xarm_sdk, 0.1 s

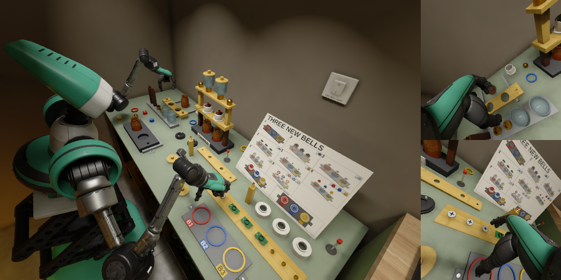R 455 -424 831, -1 1 -100, 98 -19 -1, 96, tips 15 -12 123, 24 105 124, 6 106 125, -10 40 66, -22 39 59. L 618 259 964, 0 0 -100, -100 -1 0, 57, tips 15 -11 124, 24 -82 125, 7 -83 125, -10 -40 66, -22 -39 60. Base. Camera 172 -760 1443, 48 62 -62, 81 -59 4
right.set_servo_cartesian([454.8, -424.1, 831.3, -179.4, -0.2, 79.1])
right.set_gripper_position(850)
right.move_thumb(15.1, -12.3, 123.0)
right.move_index(23.9, 105.4, 124.4)
right.move_middle(6.1, 106.3, 125.3)
right.move_ring(-9.7, 40.2, 65.8)
right.move_little(-21.6, 38.8, 59.4)
left.set_servo_cartesian([618.4, 258.9, 963.7, 179.8, 0.2, -89.5])
left.set_gripper_position(505)
left.move_thumb(14.9, -10.7, 124.4)
left.move_index(23.7, -82.4, 125.4)
left.move_middle(6.5, -83.0, 125.1)
left.move_ring(-10.0, -39.6, 65.9)
left.move_little(-21.6, -38.8, 59.8)
base.move(0.0, 0.0, 0.0)

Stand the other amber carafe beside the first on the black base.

right.set_servo_cartesian([454.8, -424.1, 830.6, -179.4, -0.2, 79.1])
right.move_thumb(14.9, -12.0, 123.1)
right.move_index(23.1, 105.7, 124.2)
right.move_ring(-9.7, 40.3, 65.6)
right.move_little(-21.5, 38.8, 59.4)
left.set_servo_cartesian([646.7, 269.7, 951.6, 179.8, 0.2, -89.5])
left.set_gripper_position(502)
left.move_thumb(14.9, -10.1, 124.4)
left.move_index(23.7, -82.3, 125.4)
left.move_middle(6.6, -83.2, 125.1)
left.move_ring(-10.1, -39.8, 65.5)
left.move_little(-21.1, -39.3, 59.5)
base.move(0.1, 0.0, 0.0)
